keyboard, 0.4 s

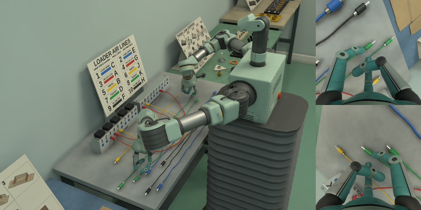R 144 1113 1879, 15 91 39, -33 42 -85, 29, tips 0 29 103, 17 9 146, -17 10 147. L -148 1112 1208, -23 91 -35, -50 -42 -76, 28, tips 0 -28 102, 17 -9 146, -17 -9 147. Base. Camera 1160, -3 54 84, 100 5 0

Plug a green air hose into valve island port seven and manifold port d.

R> d2 f20 w6 x1 L> a5 f22 s9 x1
